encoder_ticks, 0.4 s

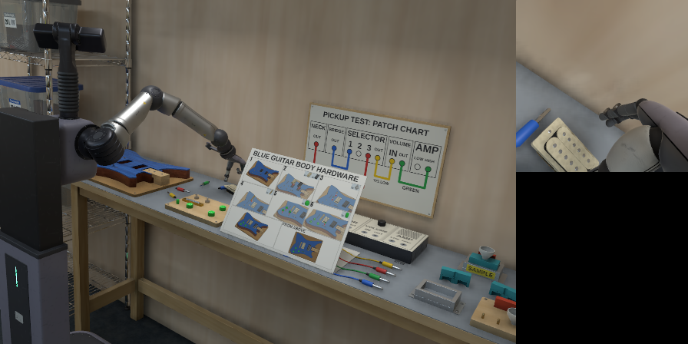R joints 124 -12 -40 88 82 -27 -52, 597 -316 64, 0 0 -100, 93 -38 0, 80, tips 13 -7 104, 20 85 105, 5 87 105, -8 34 56. Torso joints 773. Base. Camera -936 -1417 655, 80 52 -28, 56 -82 8
3461,1907,1597,3051,2984,1742,1455,80,13,-7,104,20,85,105,5,87,105,-8,34,56,773,0,0,2048

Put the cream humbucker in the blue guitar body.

3467,1910,1609,3064,2997,1751,1430,62,13,2,105,20,75,106,5,76,105,-9,33,56,773,0,0,2048
